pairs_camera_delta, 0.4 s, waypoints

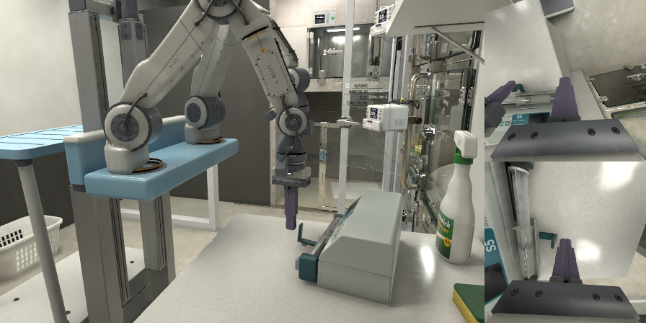R 115 147 788, 3 98 21, -88 -8 46, 0. L 161 21 940, 9 98 20, 47 -21 85, 0. Camera 375, -2 -97 -22

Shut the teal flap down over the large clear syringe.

R: position x=+6 y=-1 z=-4 rotation rx=+0.6 ry=-0.1 rz=+0.3 | L: grip=+1
